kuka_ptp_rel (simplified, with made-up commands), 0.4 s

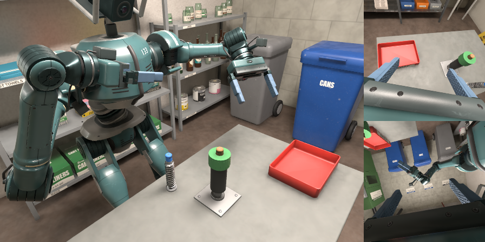R joints 52 35 -3 117 -62 89 -17, 357 -127 370, -4 96 -29, -100 -4 1, 110. L joints 81 61 -62 123 -110 70 38, 502 187 242, 66 -31 -68, -42 -91 2, 110. Torso joints 327. Base. Camera 805 -431 537, -63 60 -50, 71 70 -4

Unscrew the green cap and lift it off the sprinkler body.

R: PTP_REL {A1 -0.06, A2 -0.02, A3 -0.01, A4 -0.03, A5 -0.03, A6 0.01, A7 -0.07}
L: PTP_REL {A1 1.82, A2 -0.39, A3 -2.93, A4 -0.27, A5 -2.12, A6 -0.38, A7 1.51}
